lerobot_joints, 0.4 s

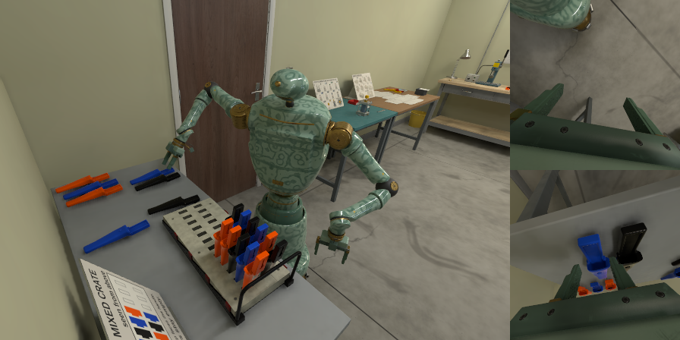R joints 77 128 -108 123 -143 23 -130, 267 -606 814, 53 -26 -81, 45 89 0, 52. L joints 9 55 -32 115 70 -94 68, 338 327 627, 0 0 -100, 0 100 0, 110. Torso joints 229. Base. Camera 1238 289 1515, -81 -31 -49, -39 92 6
{"right_j1.pos": 77.2, "right_j2.pos": 127.7, "right_j3.pos": -107.7, "right_j4.pos": 122.7, "right_j5.pos": -143.1, "right_j6.pos": 22.9, "right_j7.pos": -129.7, "right_grip.pos": 47, "left_j1.pos": 8.8, "left_j2.pos": 54.8, "left_j3.pos": -31.6, "left_j4.pos": 115.4, "left_j5.pos": 70.3, "left_j6.pos": -94.3, "left_j7.pos": 67.9, "left_grip.pos": 100, "t1.pos": 228.9, "forward.pos": 0.0, "left.pos": 0.0, "turn_left.pos": 0.0}

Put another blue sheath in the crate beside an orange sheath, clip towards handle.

{"right_j1.pos": 86.9, "right_j2.pos": 125.3, "right_j3.pos": -117.1, "right_j4.pos": 119.6, "right_j5.pos": -149.4, "right_j6.pos": 25.0, "right_j7.pos": -129.4, "right_grip.pos": 40, "left_j1.pos": 8.8, "left_j2.pos": 54.7, "left_j3.pos": -31.6, "left_j4.pos": 115.3, "left_j5.pos": 70.2, "left_j6.pos": -94.3, "left_j7.pos": 67.8, "left_grip.pos": 100, "t1.pos": 229.7, "forward.pos": 0.0, "left.pos": -0.1, "turn_left.pos": 0.0}
